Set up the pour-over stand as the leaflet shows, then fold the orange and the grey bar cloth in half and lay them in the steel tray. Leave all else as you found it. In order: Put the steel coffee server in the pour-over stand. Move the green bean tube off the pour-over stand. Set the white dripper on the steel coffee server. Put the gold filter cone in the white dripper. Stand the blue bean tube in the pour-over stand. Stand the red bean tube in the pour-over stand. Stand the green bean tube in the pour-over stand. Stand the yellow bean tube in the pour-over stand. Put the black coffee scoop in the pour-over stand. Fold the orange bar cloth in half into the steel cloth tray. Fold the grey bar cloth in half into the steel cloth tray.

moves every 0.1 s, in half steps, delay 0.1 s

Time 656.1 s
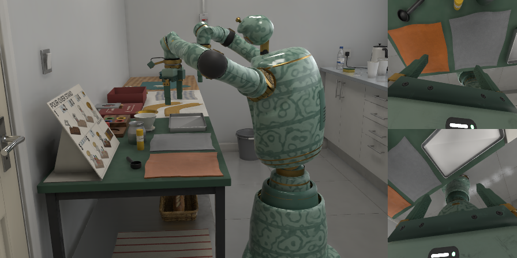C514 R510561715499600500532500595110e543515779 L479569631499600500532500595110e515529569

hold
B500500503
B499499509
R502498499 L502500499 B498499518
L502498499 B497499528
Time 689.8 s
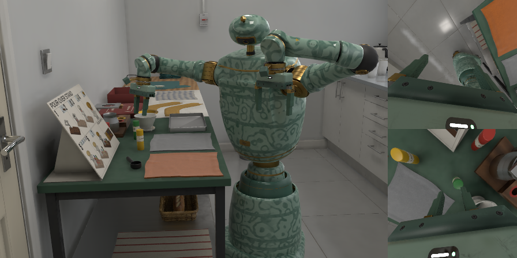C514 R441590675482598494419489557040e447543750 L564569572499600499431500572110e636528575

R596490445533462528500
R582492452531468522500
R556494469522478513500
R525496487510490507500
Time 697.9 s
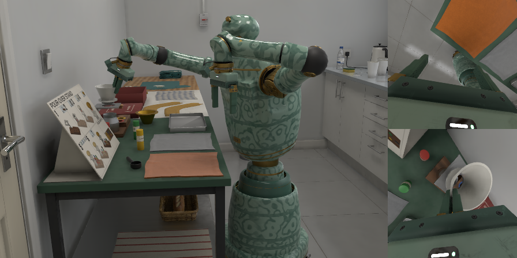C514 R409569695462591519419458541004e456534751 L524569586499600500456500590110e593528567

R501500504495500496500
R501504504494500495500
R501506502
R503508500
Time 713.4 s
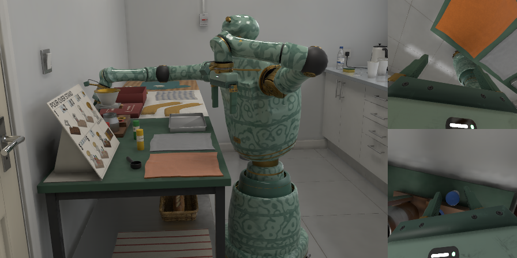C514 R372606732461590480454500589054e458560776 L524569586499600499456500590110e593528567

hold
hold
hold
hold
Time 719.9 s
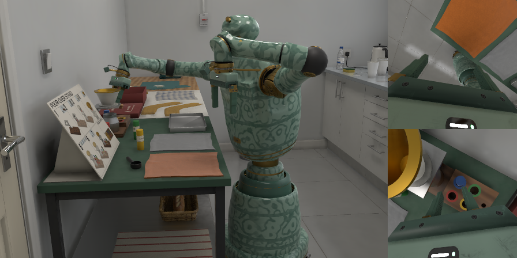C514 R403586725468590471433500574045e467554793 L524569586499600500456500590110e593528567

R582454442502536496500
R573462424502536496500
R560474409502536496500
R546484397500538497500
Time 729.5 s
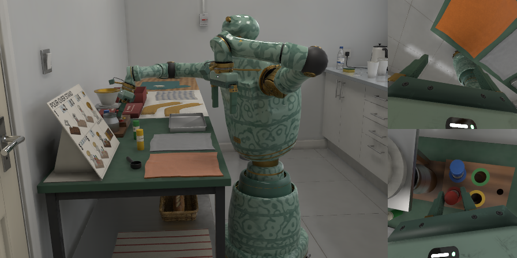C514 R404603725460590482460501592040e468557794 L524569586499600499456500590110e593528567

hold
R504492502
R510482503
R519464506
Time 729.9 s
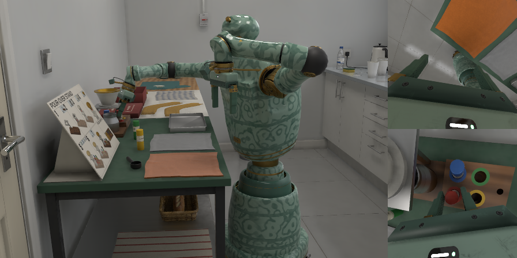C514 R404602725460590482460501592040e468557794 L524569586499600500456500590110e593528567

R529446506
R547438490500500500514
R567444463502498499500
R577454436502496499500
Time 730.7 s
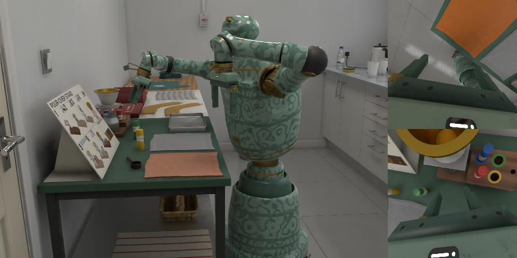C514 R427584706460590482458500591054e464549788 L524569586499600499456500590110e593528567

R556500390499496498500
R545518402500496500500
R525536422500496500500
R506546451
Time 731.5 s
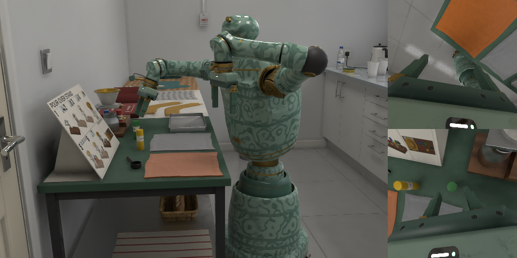C514 R437594679462590480455500589054e455550763 L524569586499600499456500590110e593528567

hold
hold
R495516496
R487534492498498501500
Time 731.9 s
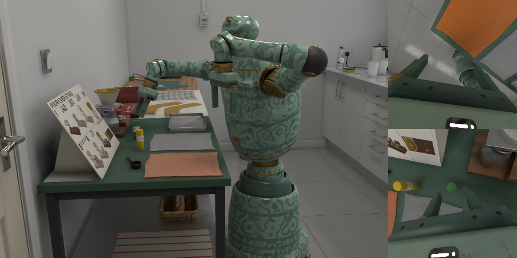C514 R436594679461590480455500589054e455550763 L524569586499600500456500590110e593528567

R480548490
R480550490
R484540492
R489526495
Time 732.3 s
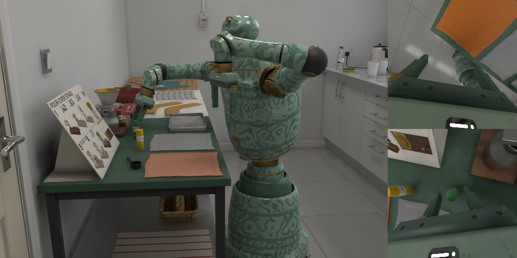C514 R432604677462590480454501589054e454556761 L524569586499600499456500590110e593528567

R493510498
hold
hold
R503498500501500502461
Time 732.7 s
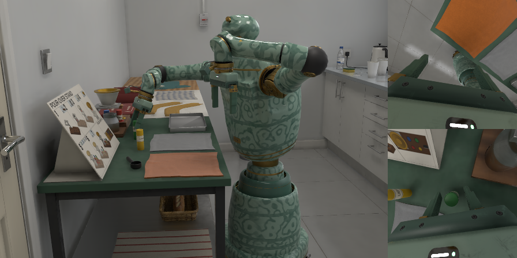C514 R431606677461590479454501589054e454559761 L524569586499600500456500590110e593528567

hold
hold
hold
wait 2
R501484502
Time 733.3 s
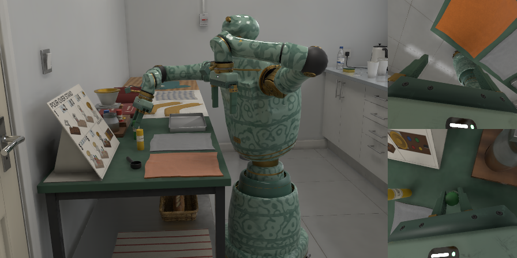C514 R431606677461590480454500589027e454558760 L524569586499600500456500590110e593528567

R499466506
R494454532
R487450564500502500500
R483454592
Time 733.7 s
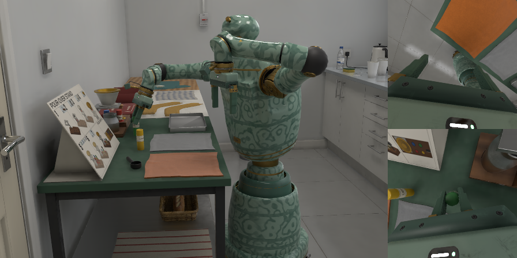C514 R431600679461590480454500589027e455555763 L524569586499600500456500590110e593528567

R481458606500502500500
R478464613500502500500
R477466614502504499500
R474470616502504499500
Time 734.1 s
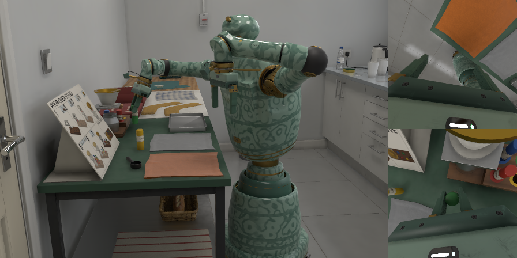C514 R426592699460589480455500589027e461552782 L524569586499600500456500590110e593528567

R467476614
R457482611500504500500
R447484606
R434488593500504500500
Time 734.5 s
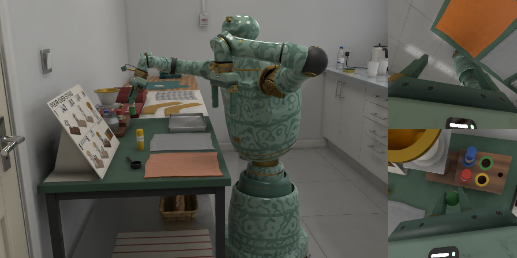C514 R419587723460590481457501590027e471552798 L524569586499600500456500590110e593528567

R421494575
R408504550501504502500e487498485
R402514529501504502500e471498467
R419524512
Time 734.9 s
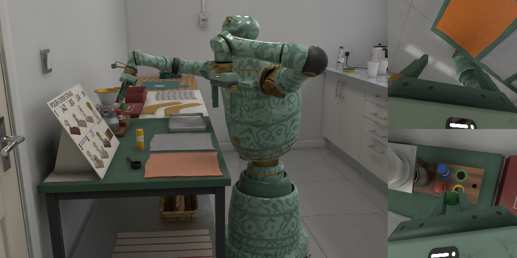C514 R403586739461590481459501591027e473553801 L524569586499600499456500590110e593528567

R443530500
R465526496
R481520494
R492512493
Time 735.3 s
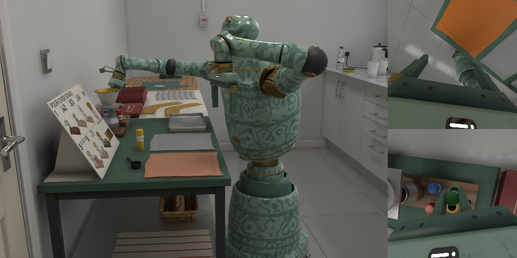C514 R390591740460590482460501592027e468554795 L524569586499600499456500590110e593528567

R499504496
hold
hold
hold
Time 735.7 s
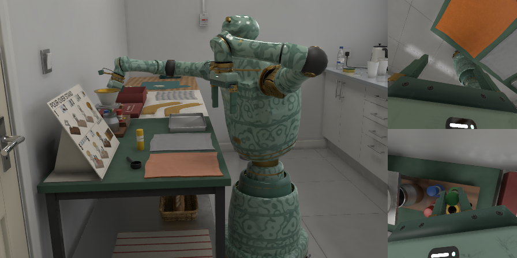C514 R389593739460590482460500592027e468555794 L524569586499600499456500590110e593528567

R499502498
R498506497
R499508498
R500508500
R501510502
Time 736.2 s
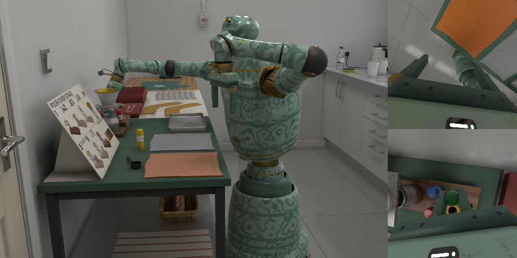C514 R388594739460590482460500592027e467555793 L524569586499600500456500590110e593528567

R503510500
R503510500
R500510500
R500510500
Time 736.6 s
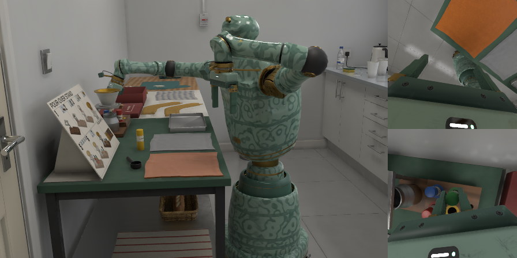C514 R388596739460590482460500592027e467556794 L524569586499600499456500590110e593528567

R500510500
R503510500
R503510500
R501510502
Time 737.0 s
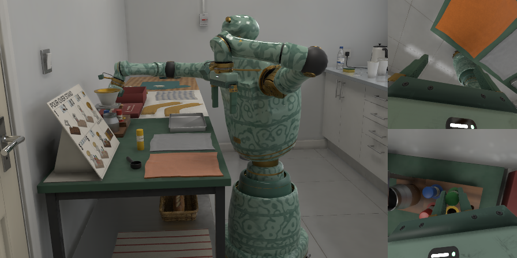C514 R388599739460590482460500592027e467557794 L524569586499600500456500590110e593528567

R500510500
R500510500
R502510499
R503510500
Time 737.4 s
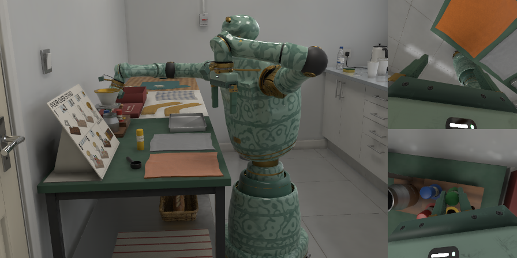C514 R388601739460590482460500592027e468557794 L524569586499600500456500590110e593528567

R503510500
R501510502
R500510500
hold
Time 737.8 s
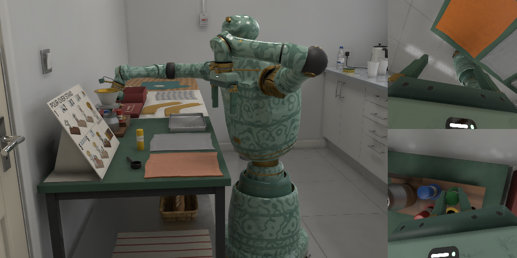C514 R388603739460590482460500592027e468558794 L524569586499600500456500590110e593528567

hold
hold
R500500500
hold
hold
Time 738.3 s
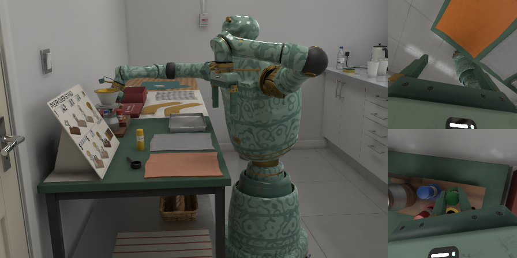C514 R388603739460590482460500592027e468558794 L524569586499600500456500590110e593528567

hold
R500498500
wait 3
R503498500500500500513
hold
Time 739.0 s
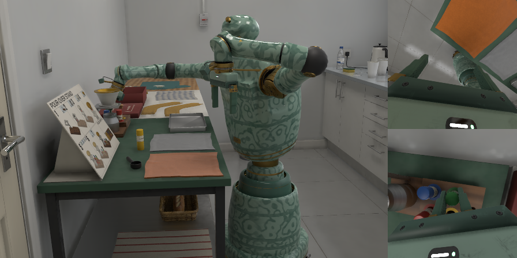C514 R388603739460590482460500592027e468558794 L524569586499600499456500590110e593528567

hold
R500500500
R501498502
R505492504
R514480505
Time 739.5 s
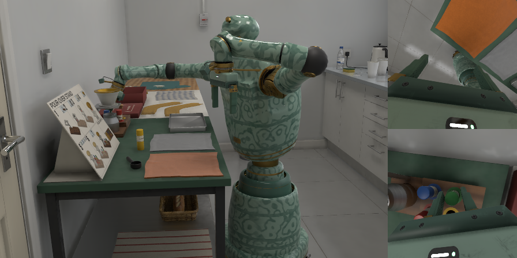C514 R389603739460590482460500592040e468558794 L524569586499600500456500590110e593528567

R524460502
R536440496500500500514
R552434477
R566436454
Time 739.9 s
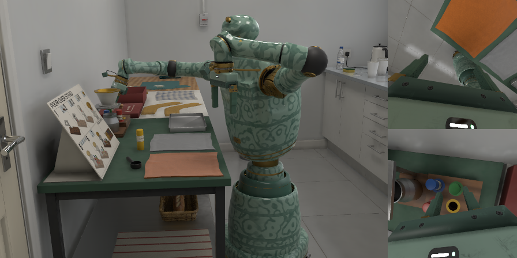C514 R396592738460590482460500592054e470555797 L524569586499600499456500590110e593528567

R575442437502498499500
R579450425
R575460413
R572470405499498498500
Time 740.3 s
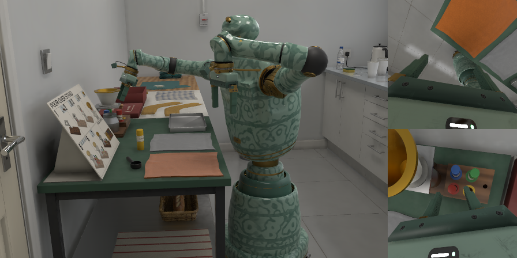C514 R410583725460590482459500591054e469552796 L524569586499600499456500590110e593528567

R570480399499496498500e468472446
R567486396
R562490392
R560496392502498499500
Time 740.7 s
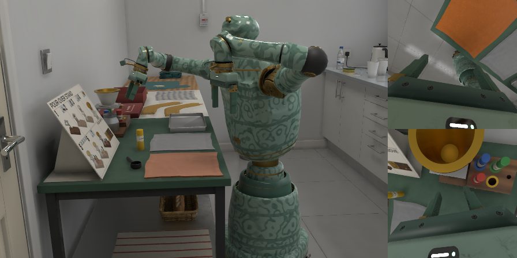C514 R425579702460590482458500591054e461545781 L524569586499600499456500590110e593528567

R556502390502496499500
R553504389
R550508389
R549512387497498500500
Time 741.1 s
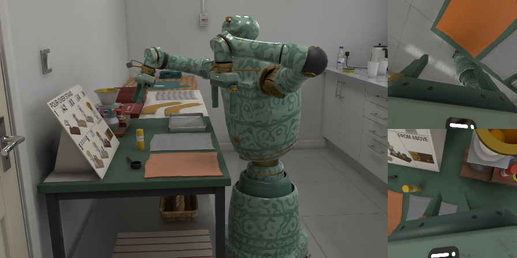C514 R435580681461590482457499590054e456542766 L524569586499600499456500590110e593528567

R546516387497496500500
R543518386
R540522389
R533528394498498501500
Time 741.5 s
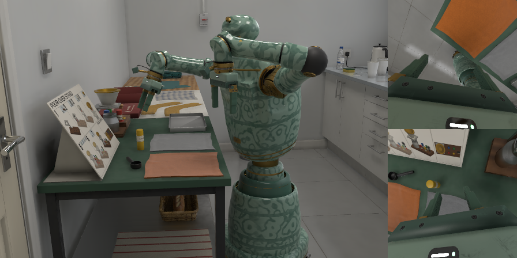C514 R445583658461590481455499590054e455539743 L524569586499600499456500590110e593528567

R519538414
R502546439
R491542467
R488532487
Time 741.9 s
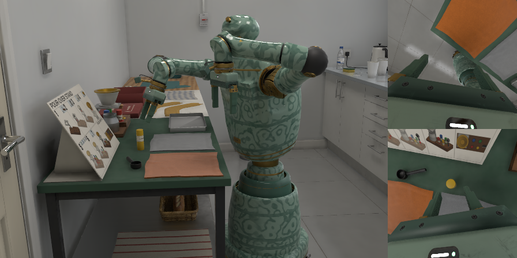C514 R447592641461590481455499589054e458545723 L524569586499600499456500590110e593528567

R492516499
R497506502500498500500
hold
R500498500
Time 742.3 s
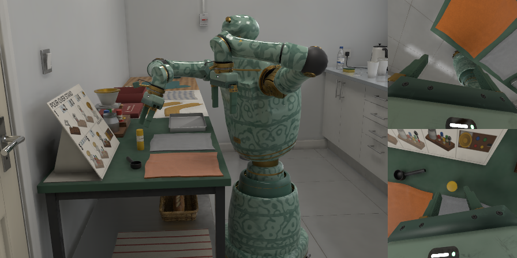C514 R446595640461590481454499589054e458547723 L524569586499600499456500590110e593528567

R500498500
R497502500
R490516497498500501500
R481530494
R478542491
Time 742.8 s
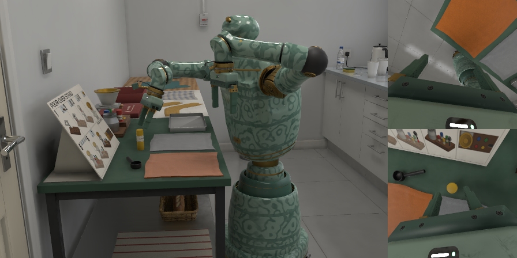C514 R445597640461590480454500589054e458548723 L524569586499600500456500590110e593528567

R480542490
R487532492
R492520496
R496508498
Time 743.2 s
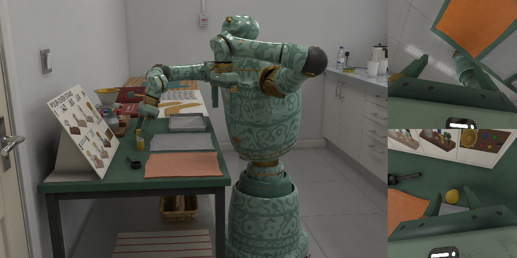C514 R441605638461590480454500589054e458554721 L524569586499600500456500590110e593528567

hold
R501500502
R501500502500500500461
hold
hold
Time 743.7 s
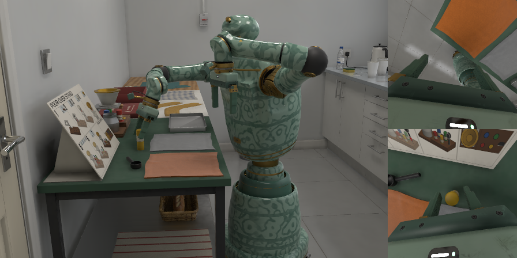C514 R441606638461590480454500589045e458555721 L524569586499600500456500590110e593528567

hold
hold
hold
R501480502
R499460508
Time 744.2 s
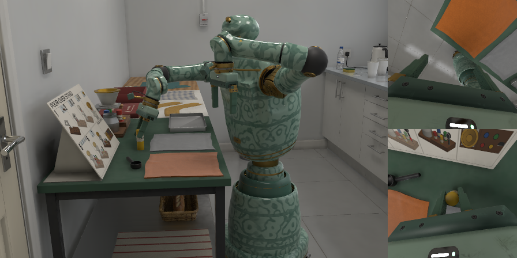C514 R441606638461590480454500589027e458555721 L524569586499600500456500590110e593528567

R492446540499504498500
R484444576499510498500
R477448607500512500500
R476454619502514499500
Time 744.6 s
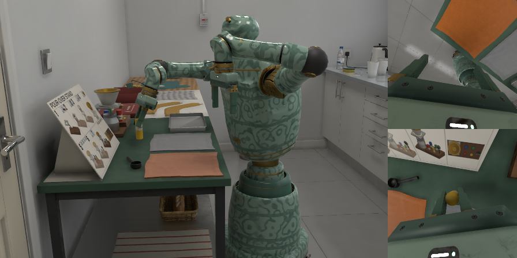C514 R438594651460590481459501591027e455547734 L524569586499600500456500590110e593528567

R478460625502516499500
R477466628502516499500
R477476631502514499500
R478482633502514499500
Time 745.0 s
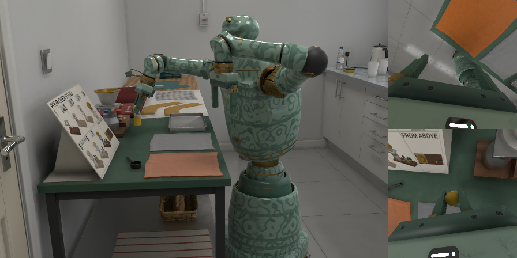C514 R433587674459590485467501594027e454543752 L524569586499600500456500590110e593528567

R478484633502516499500
R475488632502516499500
R470492631502514499500
R464496630502514499500
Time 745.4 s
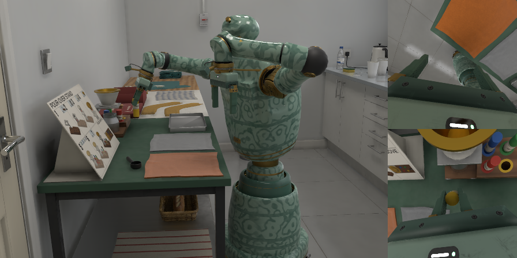C514 R428584701458590489477501597027e459543776 L524569586499600500456500590110e593528567

R454502626502516499500
R443506621501516502500
R437510613501516502500
R433514604501514502500
